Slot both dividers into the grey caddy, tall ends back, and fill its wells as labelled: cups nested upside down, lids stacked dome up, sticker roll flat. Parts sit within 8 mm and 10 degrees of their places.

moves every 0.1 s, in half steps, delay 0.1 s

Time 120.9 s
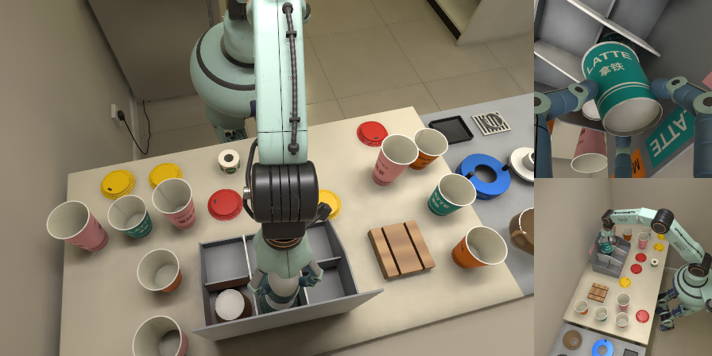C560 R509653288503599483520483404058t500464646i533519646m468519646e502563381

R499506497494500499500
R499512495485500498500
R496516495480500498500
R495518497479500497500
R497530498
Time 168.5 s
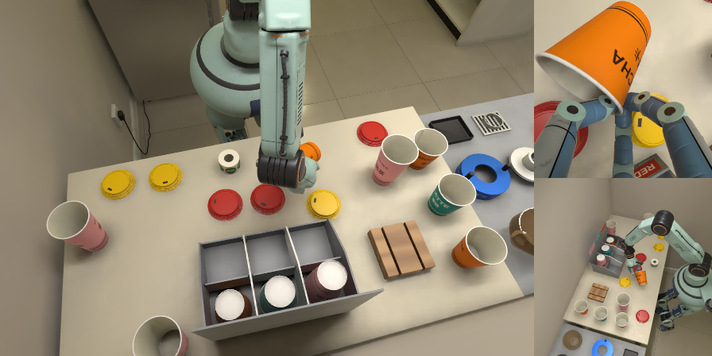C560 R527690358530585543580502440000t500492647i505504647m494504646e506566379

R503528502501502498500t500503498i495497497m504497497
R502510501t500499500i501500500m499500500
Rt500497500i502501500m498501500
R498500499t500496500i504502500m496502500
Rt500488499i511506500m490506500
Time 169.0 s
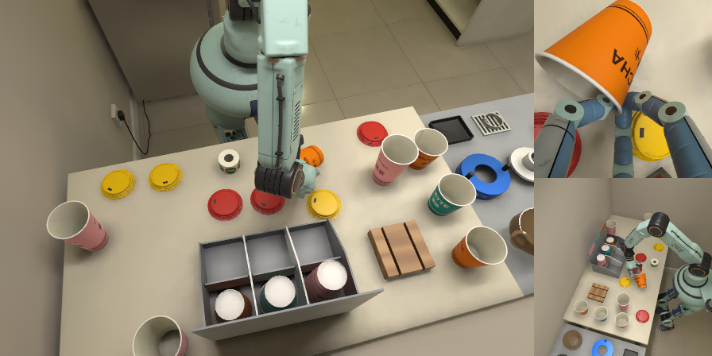C560 R528695359532584544579502438003t500489647i507505647m492505646e506568377

Rm491505500
Rt500493500
Ri504502500
Rm498501500
Rt500501500
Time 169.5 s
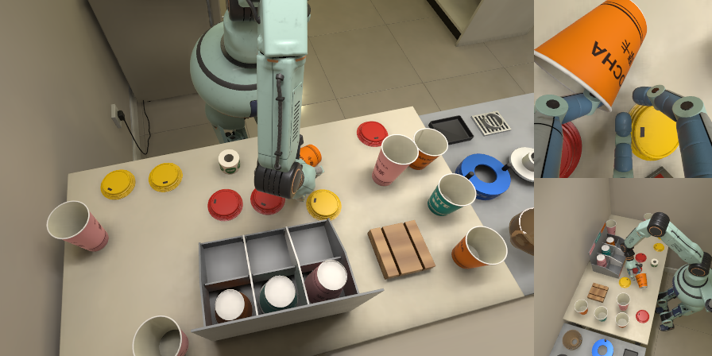C560 R528695359532584544579502438025t500478647i518510647m483510646e506568377

hold
hold
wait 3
R486492485
R473482472499498502500t500494500i505503500m495502500
R475478471498490508500t500482500i516509500m485508500
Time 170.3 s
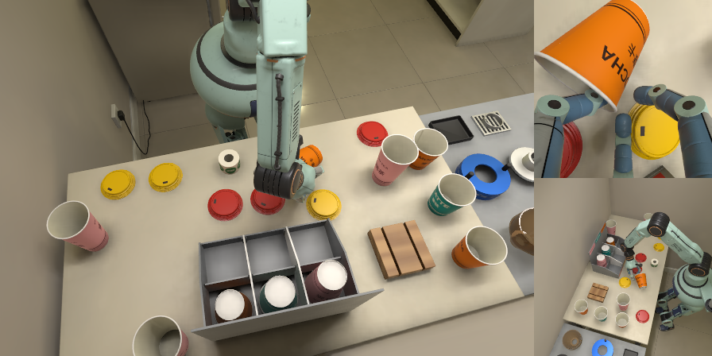C560 R526693356532584544579502439026t500479647i518511647m482511646e504568377

R489476479496484514500t500473500i524513500m477513500
R501476487493478519500i519511500
R507474492491474523500
R509474496491472523500m495503500
R512476503491472523500
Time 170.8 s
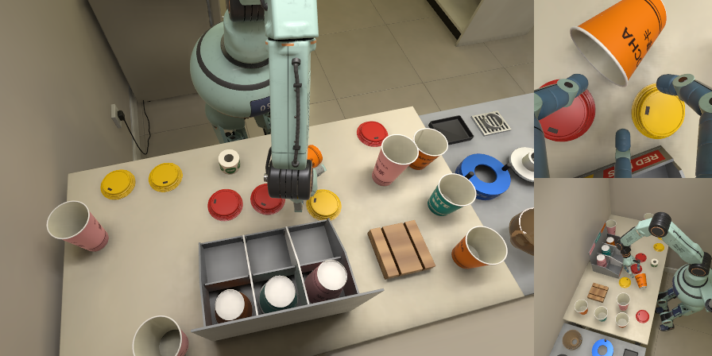C560 R523687352510590543588512453079t500452647i541524647m459524646e510564382

R513478510492472525500
R516482516492474525500
R519486518490474524500
R520488521492472525500
R520490526493472524500
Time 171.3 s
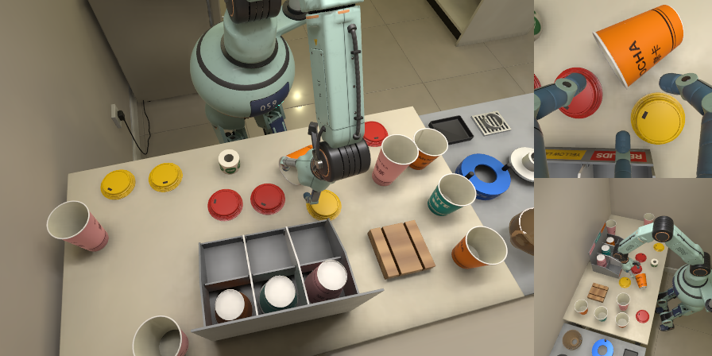C560 R527681356476591533592532477081t500451647i542524647m458524647e520560390

R522492529493472524500
R523494532491472523500
R522496534490472524500
R522498534490474524500
R522500534491474523500
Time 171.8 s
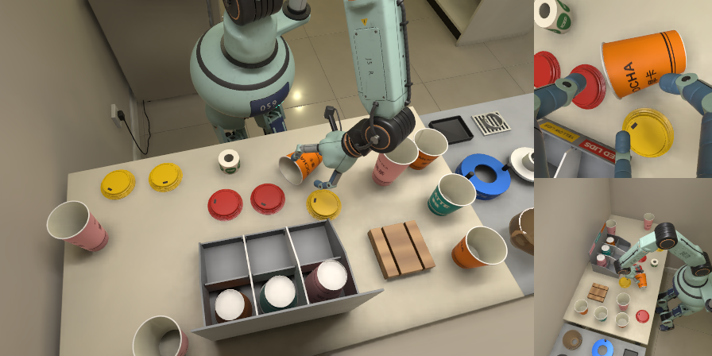C560 R532680363452586518587549495081t500451647i542524647m458524647e531558398

R521500536491472523500
R520502537491472523500
R519506535491472523500
R517508534489472522500
R515508533488472523500
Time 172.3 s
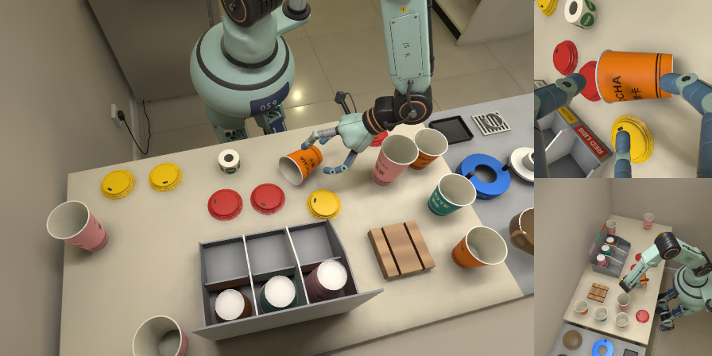C560 R537680372433574495573567512081t500451647i542524647m458524647e543561405

R513510533488474523500
R512514531489472522500
R509518528489472522500
R507520527488472521500
R506520525488472521500
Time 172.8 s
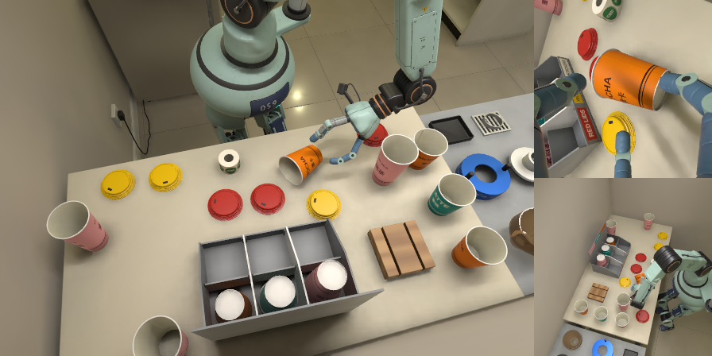C560 R540683380424557469553582520081t500451647i542524647m458524647e557569413

R503520523488472521500
R501522522488472521500
R498522520488474521500
R497522517489474519500
R497518512491478515500
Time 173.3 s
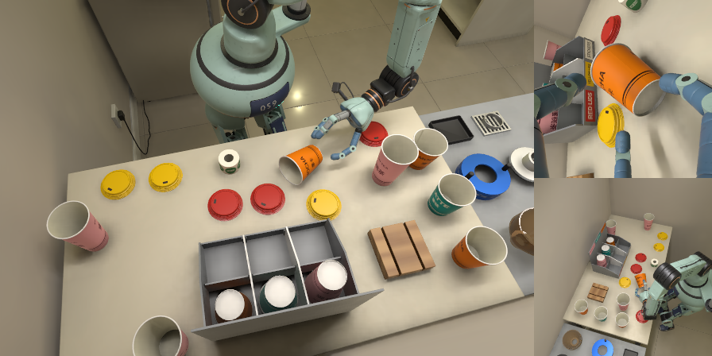C560 R541689385426537444531593521081t500451647i542524647m458524647e569582421

R498512508493484512500
R498508503
R499502502499498502500
hold
R500500500
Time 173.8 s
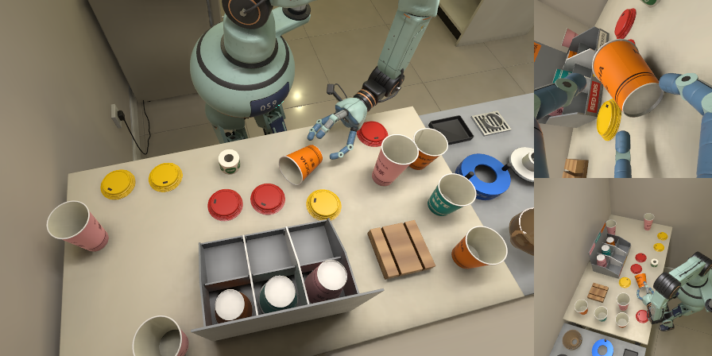C560 R540691386429529436522596519081t500451647i542524647m458524647e573586423

R498504499
R487520490
R477536479500498500500t500505500i496497500m504498500
R470534473
R468522472t500505500i496497500m504498500
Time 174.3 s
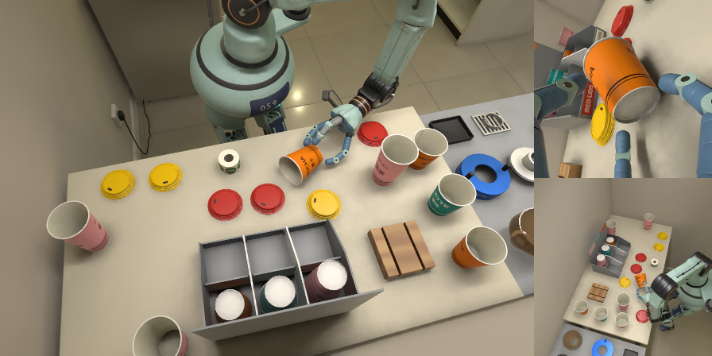C560 R535697382429529435521596519074t500455647i539522647m461523647e574592419

R480508483t500505500i495498500m504497500
R494502494t500505500i495498500m504497500
R500500500t500505500i495498500m504497500
Rt500505500i499499500m501500500
Rt500505500m500501500
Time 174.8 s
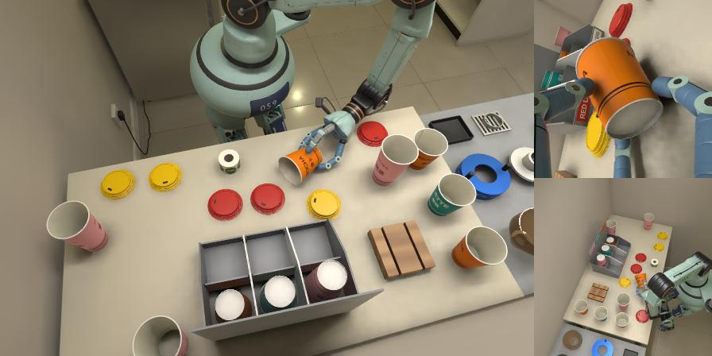C560 R533698380430529435522596520064t500462647i536520647m463520647e573593416

Rt500502500
Rt500503499i494497499m506497499
Rt500506498i489494497m511494498
R500496500t500508498i487493497m513492497
R501476498t500507498i489494497m511494497
R499456495499502497500i490496498m510496498
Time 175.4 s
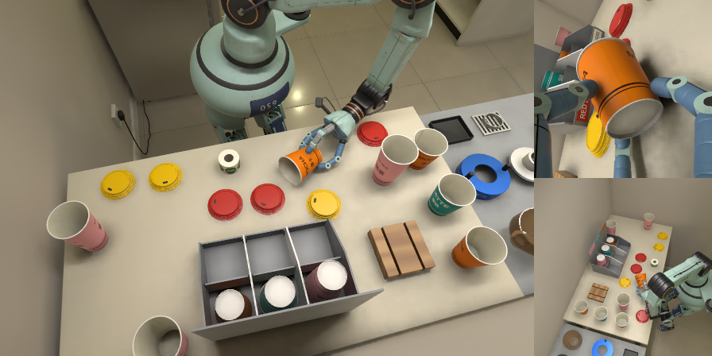C560 R533697380430529435521596520060t500465646i534519646m465519646e572590417

R495452485498510492500t500504499i491497498m509498498
R492458474497518486500t500502500
R489464463495524481500t500501500i491498499
R486468457494526478500
R482470452493528477500i491498498m508499499
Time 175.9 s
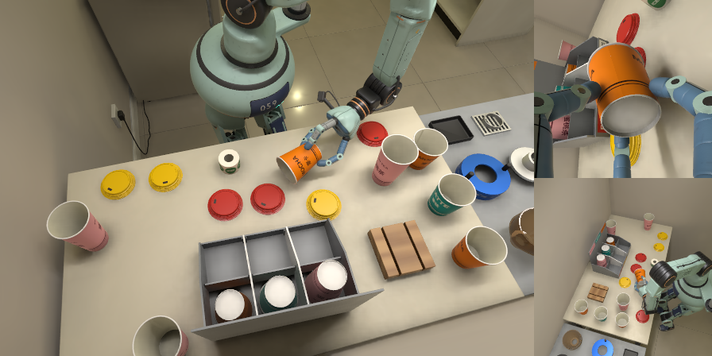C560 R531686374425536445536593513057t500467646i534518647m466518646e561576411

R482470448493528477500
R482470448494528475500i491498498
R482468448494526475500i492499499
R481470447493526477500
R478470447493526477500i492498498
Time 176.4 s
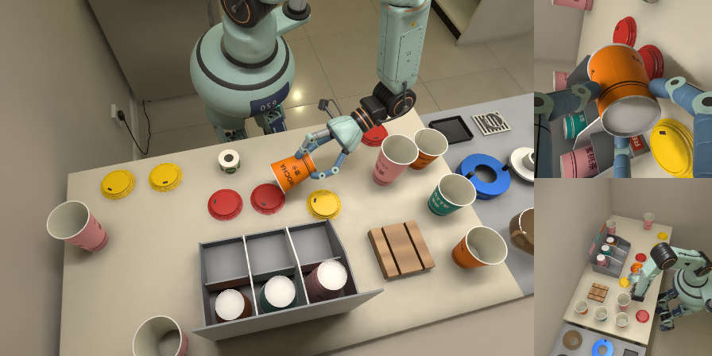C560 R526677360423551462557582495057t500467646i533519647m466518646e545565403

R476472446493526477500
R476472446491526476500
R476472446491526476500
R476470446492526474500
R475470445492526474500t500501500
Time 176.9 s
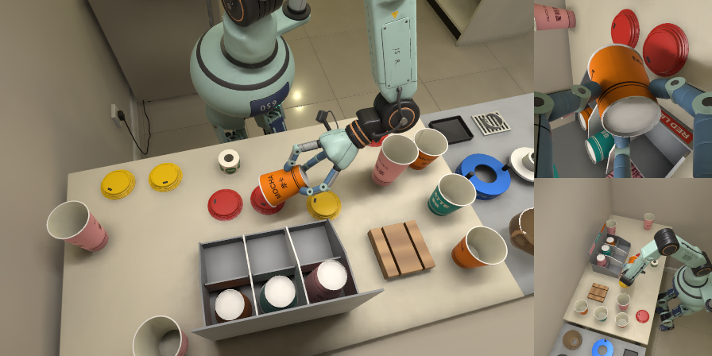C560 R520670346428566477570567473056t500467646i532519646m466518646e531557399

R473472444491524476500t500500499
R473472444491524476500t500499500
R472472446489526475500
R471472448489526475500t500502500i495497499m505498499
R471472448489524475500
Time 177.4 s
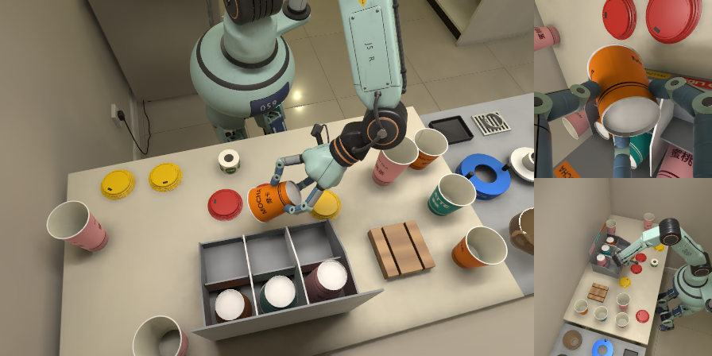C560 R512663331441580486574546451057t500466646i532519646m467518646e520553397

R471474448489524475500
R469474447490524473500i494498499m506498499
R469476447489524475500
R468478448489524475500
R468478448488524474500
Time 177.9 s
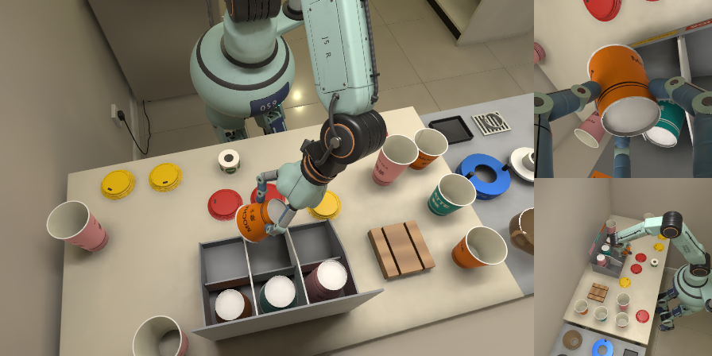C560 R503655316461592490567521429056t500467646i533518646m467518646e511553394

R468480448488524474500
R468484448489524475500
R468488448489524475500
R466492447488524474500
R464494448488524474500
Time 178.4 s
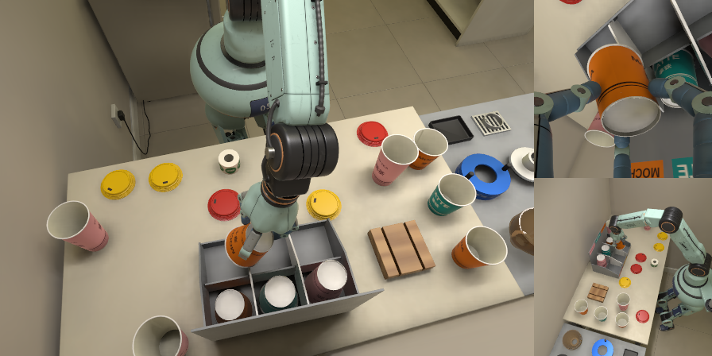C560 R496651303479597487553500415056t500467646i532518646m467518646e502555390

R464500448489524475500
R466504447489524475500
R468508448488524477500i493499499
R469508451488522477500
R474508461491518480500m506499499
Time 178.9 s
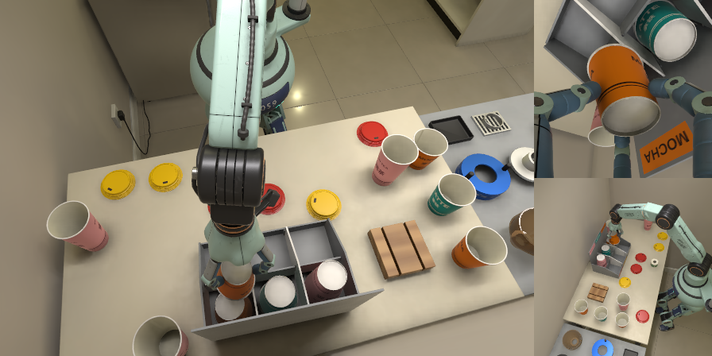C560 R487652289498598480530481406056t500467646i532518646m467518646e494561382

R481508473492514486500
R492504486495506492500
hold
R500500500498500499500
hold
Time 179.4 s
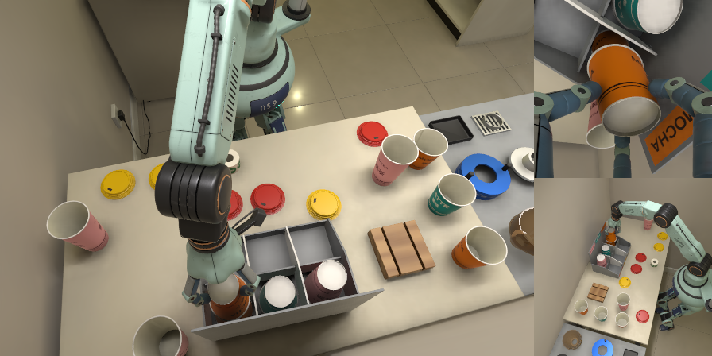C560 R484653283505597475521475406056t500467646i532519646m467518646e491563380

hold
R499508490503500502500
R497518482505500503500
R498534487
R500546496
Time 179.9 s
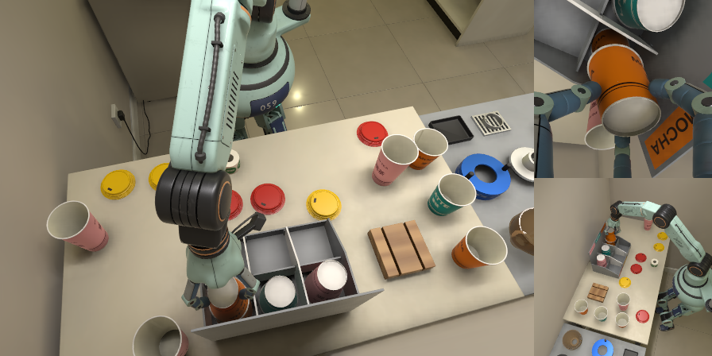C560 R483657281504597477521477405056t500467646i532519646m467518646e491567377

R500558500
R500568500
R500570500
R500562500
R499550502
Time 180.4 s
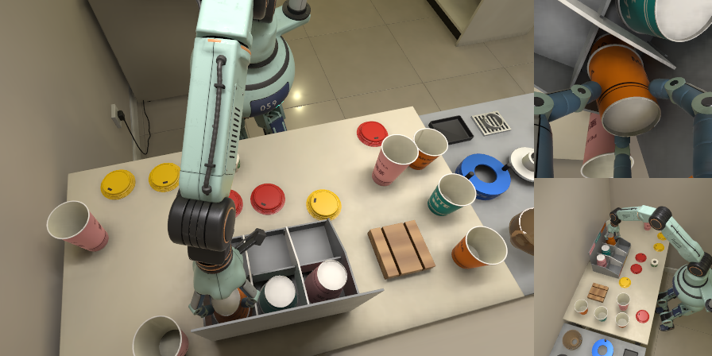C560 R483673281504597477521477405056t500467646i532519646m467518646e491573372

R499538502t500501500i495498499m505499499
R500522500i498499500m502500500
Rt500499500i500501500m501500500
R500502500t500497500i502502500m499501500
Rt500494500i503502500m497502500
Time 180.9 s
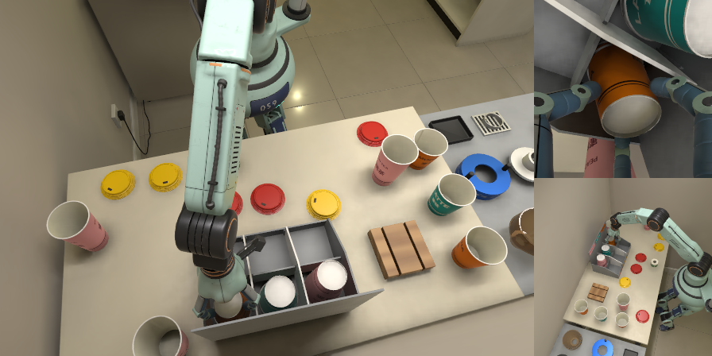C560 R483679281504597477521477405059t500466646i534519647m465519647e490576371

Rt500492501i504503500m495503500
Rt500493501m497503500
Ri501501500m500501500
Rt500498500
hold
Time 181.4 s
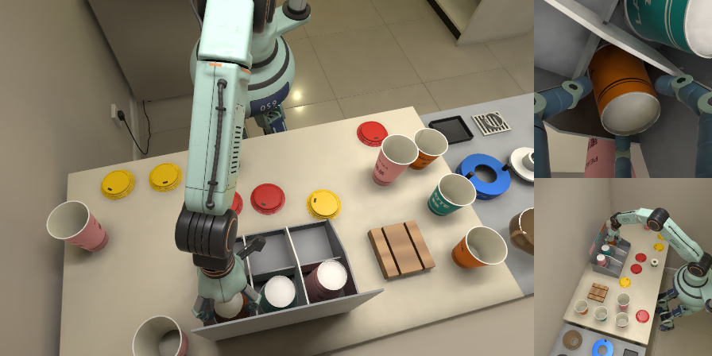C560 R483679281504597477521477405071t500457647i538522647m462522647e490575371

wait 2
R500476500
R504454500501500498500t500506500i495497500m505497500
R519446504501502494500t500512500i489494500m511494500
R539454509504504489500t500512500i489494500
R563462515506506482500t500512500i489494500m511494500
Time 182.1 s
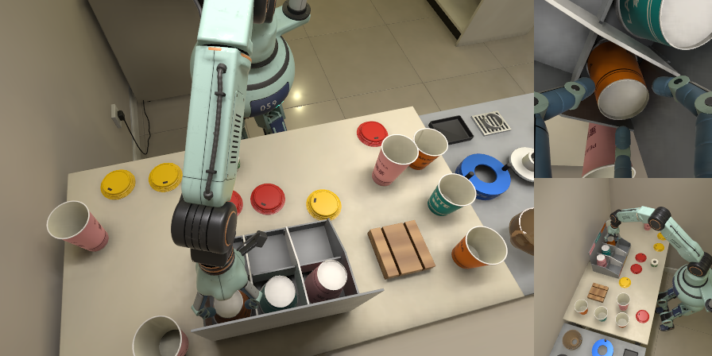C560 R486670282507597478519477405056t500465647i531518647m468518647e492571374

R585468518506508478500t500505500i493496500m508496500
R595470520507508476500t500506498i492495497m508495497
R599474522507506476500t500504500i496497500m504498500
R599478522505506475500t500506498i492495497m507496497
R597480521505506475500t500513495i484491493m515491493
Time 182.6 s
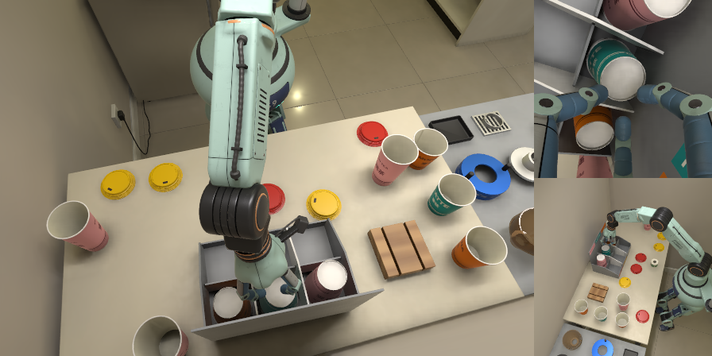C560 R510662287525595482508479403032t500476646i520512646m479512646e498566378

R598482519507506476500t500502499i497498499m503498499
R601486518507506476500t500506498i493496497m507496497
R603492519507506476500t500493504i509505505m492505505
R603498519507506476500m493504504
R602504517507508476500
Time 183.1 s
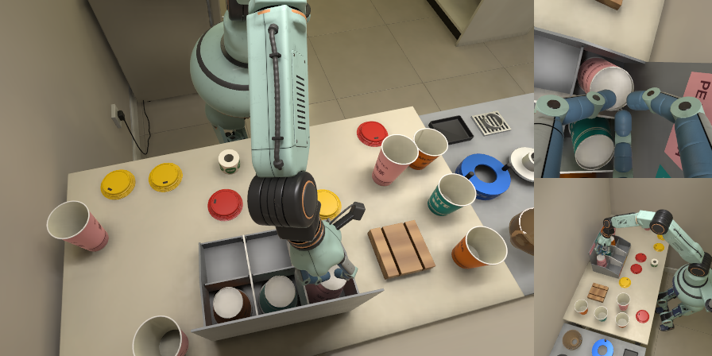C560 R539658292544589485498484401019t500481645i514508645m485509644e505565380

R601510514509508477500
R599518513509506477500
R599522513507508476500
R599524513507508476500
R599524513509508477500
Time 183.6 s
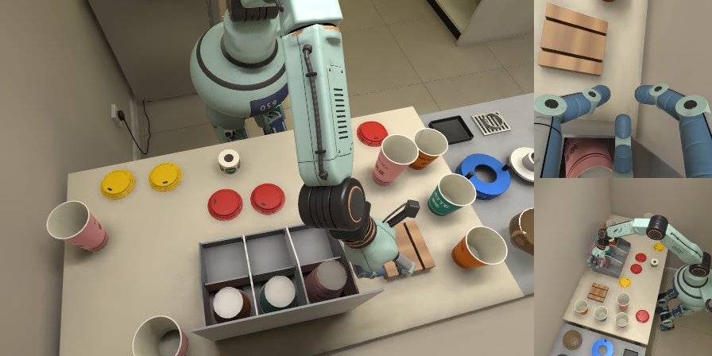C560 R567662296560579488488493401029t500477647i519511647m481511646e514570377

R599526513509508477500
R602528512509508477500
R599530513508508479500
R599530513508510479500
R597528514508510479500
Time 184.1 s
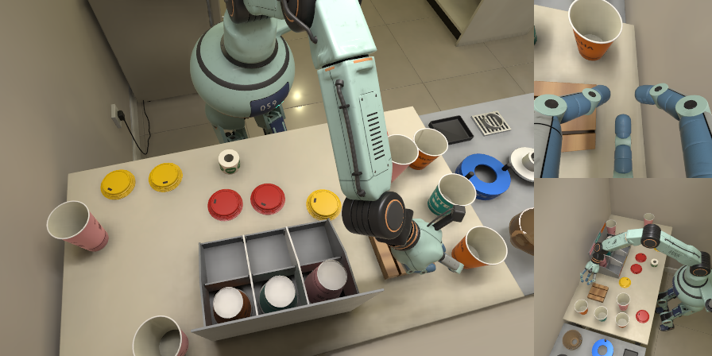C560 R595669299574567489481505402029t500477647i520511647m480511646e525580375

R592526513507508481500
R574522512505506484500
R551516507503506488500
R527508502502504492500
R509502501
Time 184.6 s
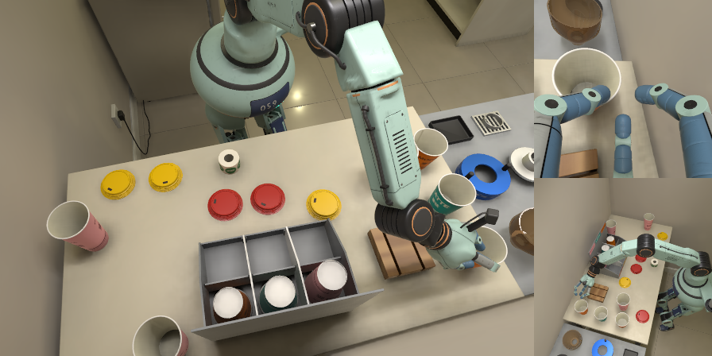C560 R615674302582556488476513404029t500477647i520511647m480511646e532589374

hold
hold
hold
hold
R513524498
R527546498t500506500i495497500m504498500
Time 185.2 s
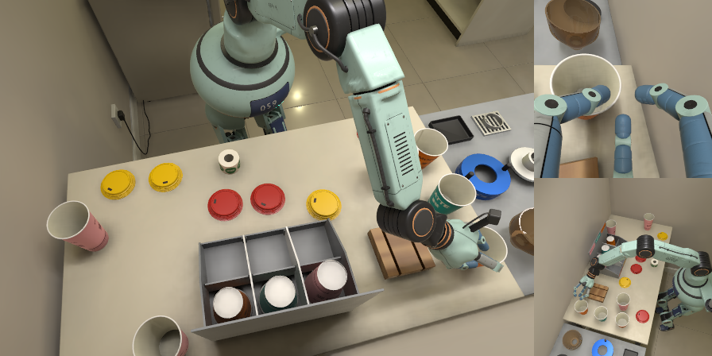C560 R615674302582556487476514404029t500477647i520511647m480511646e533591373

R532552498
R527544498t500506500i495497500m504497500
R514526499t500506500i495497500m504497500
Rt500506500i495497500m504497500
Rt500506500i495497500m504498500
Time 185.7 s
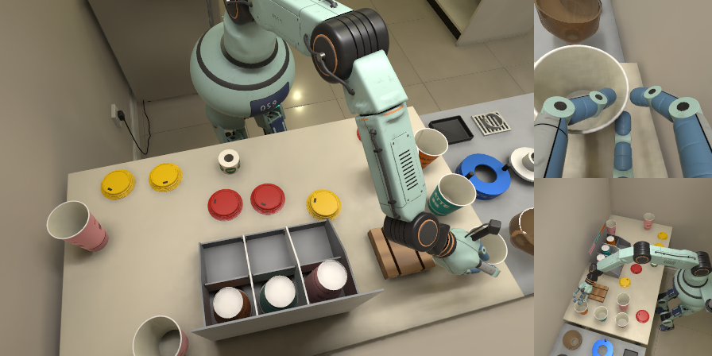C560 R622685301582556488476514404015t500485647i513508647m485508647e536599372

Rt500506500i494497500m505498500
Rt500506500i494497500m505498500
Rt500500499i494496499m505497500
Rm505497500
Rm505497500
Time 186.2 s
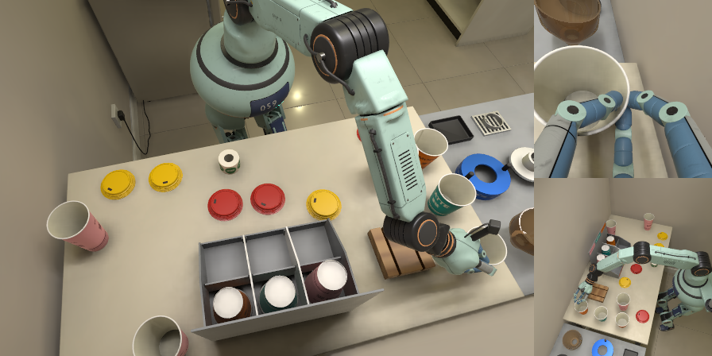C560 R621685301582556488476514404003t500489647i506505648m492505647e536599372

Rt500505499i495496497m503498498
Rt500509497i490494494m507496495
Rt500513494i486492490m511494491
Rm512493492
R500496500
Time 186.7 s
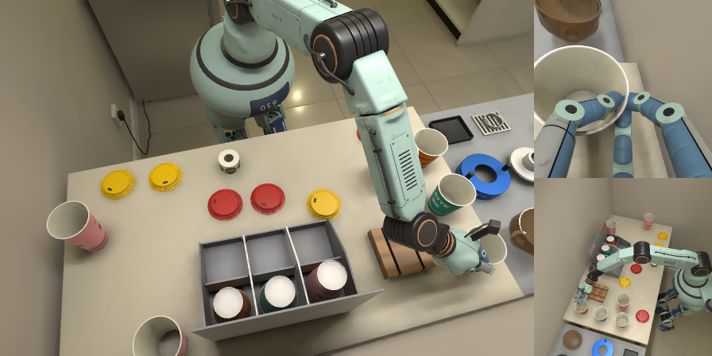C560 R621685301582556488476514404000t500491647i504504647m493504646e536599372

R496476502496500502500
R488456509492502505500
R467448524487502511500
R447452543480504518500
R430454554477504523500
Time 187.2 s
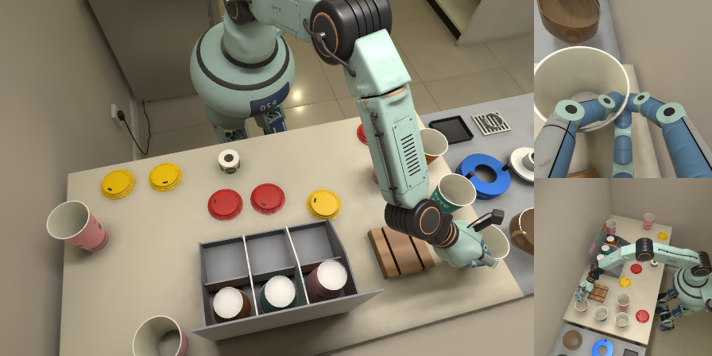C560 R616676305579559482474505404000t500491647i504504646m493504646e534582378

R423460559475504527500
R418466558475502530500
R416474559479500532500
R416484559482498534500
R417494557484498535500
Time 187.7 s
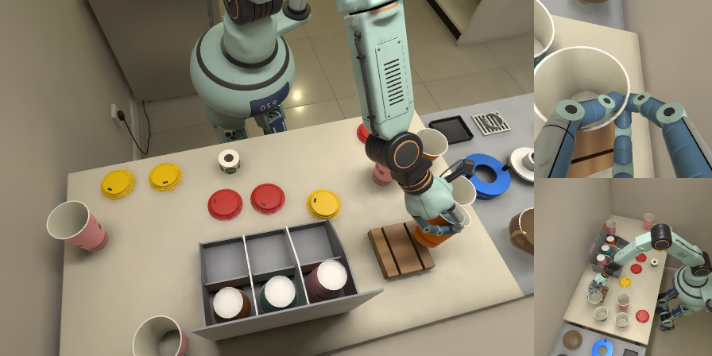C560 R594667320561571465474477406000t500491647i504504646m493504646e526558395

R419504554487496534500
R421510555490494536500
R425514555492494537500
R429518560494494538500
R437522567495494539500
